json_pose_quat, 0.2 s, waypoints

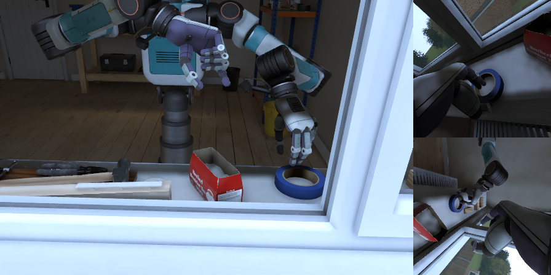R 626 141 248, 63 32 -71, -45 89 0, 24, tips 15 18 122, 15 77 123, 6 36 87, -9 32 78, -18 32 70. L 566 326 61, 0 0 -100, -90 -44 0, 40, tips 15 -20 122, 23 -75 123, 7 -75 123, -8 -31 78, -19 -32 71. Camera 1270 138 419, -91 -1 -41, -2 100 2
{"right": {"position": [0.626, 0.141, 0.248], "rotation": [0.371, -0.212, 0.900, 0.088], "gripper": 0.024, "thumb": [0.015, 0.018, 0.122], "index": [0.015, 0.077, 0.123], "middle": [0.006, 0.036, 0.087], "ring": [-0.009, 0.032, 0.078], "little": [-0.018, 0.032, 0.070]}, "left": {"position": [0.566, 0.326, 0.061], "rotation": [0.001, 0.850, -0.527, 0.000], "gripper": 0.040, "thumb": [0.015, -0.020, 0.122], "index": [0.023, -0.075, 0.123], "middle": [0.007, -0.075, 0.123], "ring": [-0.008, -0.031, 0.078], "little": [-0.019, -0.032, 0.071]}}

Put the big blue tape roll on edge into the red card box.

{"right": {"thumb": [0.015, 0.017, 0.122], "ring": [-0.009, 0.031, 0.077]}, "left": {"position": [0.566, 0.327, 0.037], "gripper": 0.037, "thumb": [0.015, -0.023, 0.122], "index": [0.023, -0.073, 0.123], "middle": [0.007, -0.073, 0.123], "ring": [-0.009, -0.031, 0.078], "little": [-0.018, -0.032, 0.071]}}
